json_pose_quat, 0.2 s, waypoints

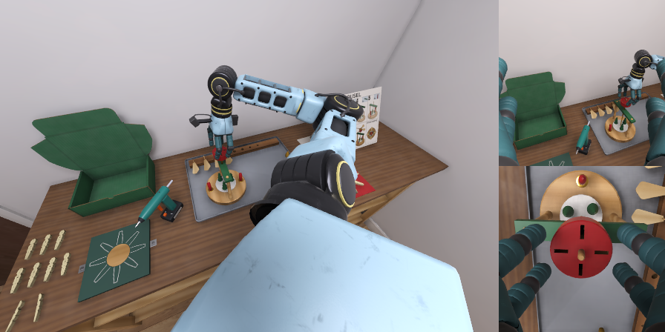R 379 -403 252, 12 14 -98, 78 -62 1, 54, tips 19 -35 131, 19 35 131, -19 35 131, -19 -36 131. L 349 135 685, 47 -88 -7, -88 -47 -1, 112, tips 19 66 131, 19 -66 131, -19 -66 131, -19 66 131. Base. Head -63 49. Camera 89 -70 655, 30 -58 -76, -89 -46 0
{"right": {"position": [0.379, -0.403, 0.252], "rotation": [0.037, -0.897, -0.433, -0.083], "gripper": 0.054, "thumb": [0.019, -0.035, 0.131], "index": [0.019, 0.035, 0.131], "middle": [-0.019, 0.035, 0.131], "ring": [-0.019, -0.036, 0.131]}, "left": {"position": [0.349, 0.135, 0.685], "rotation": [0.347, 0.627, -0.377, 0.586], "gripper": 0.112, "thumb": [0.019, 0.066, 0.131], "index": [0.019, -0.066, 0.131], "middle": [-0.019, -0.066, 0.131], "ring": [-0.019, 0.066, 0.131]}, "base": [0.000, 0.000, 0.000], "head": [-1.091, 0.858]}

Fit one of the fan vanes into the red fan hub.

{"right": {"position": [0.380, -0.416, 0.285], "rotation": [0.029, -0.915, -0.393, -0.089], "gripper": 0.055, "index": [0.019, 0.036, 0.131], "middle": [-0.019, 0.036, 0.131]}, "left": {"rotation": [0.347, 0.627, -0.377, 0.587]}}
